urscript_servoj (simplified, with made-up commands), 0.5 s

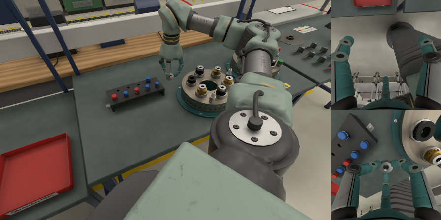R joints 80 81 -75 94 -130 118 -20, 405 -544 157, 0 1 -100, -99 13 1, 25, tips 0 -20 145, 18 11 145, -17 10 145. L joints 117 34 -78 117 -103 128 -46, 356 126 364, 0 0 -100, 0 -100 0, 142, tips 0 82 147, 71 -41 147, -71 -41 147. Torso joints 418. Base. Head -53 49. Camera 72 -65 583, 39 -53 -75, -80 -60 0
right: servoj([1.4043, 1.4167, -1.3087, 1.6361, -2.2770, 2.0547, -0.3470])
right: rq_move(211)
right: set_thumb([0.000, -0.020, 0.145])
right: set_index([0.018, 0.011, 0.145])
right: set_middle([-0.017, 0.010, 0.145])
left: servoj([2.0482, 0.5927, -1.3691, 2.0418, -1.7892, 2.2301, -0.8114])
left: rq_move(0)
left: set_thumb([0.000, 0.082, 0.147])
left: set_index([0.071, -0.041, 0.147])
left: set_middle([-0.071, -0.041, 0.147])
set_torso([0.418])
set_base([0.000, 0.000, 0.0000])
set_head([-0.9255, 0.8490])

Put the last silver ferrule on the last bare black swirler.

right: servoj([1.3577, 1.5678, -1.3303, 1.4655, -2.2162, 1.9548, -0.6966])
right: rq_move(237)
right: set_thumb([0.000, 0.008, 0.129])
right: set_index([-0.016, -0.009, 0.119])
right: set_middle([0.017, -0.010, 0.119])
left: servoj([2.0478, 0.5939, -1.3709, 2.0401, -1.7903, 2.2299, -0.8147])
set_base([0.000, 0.000, -0.0002])
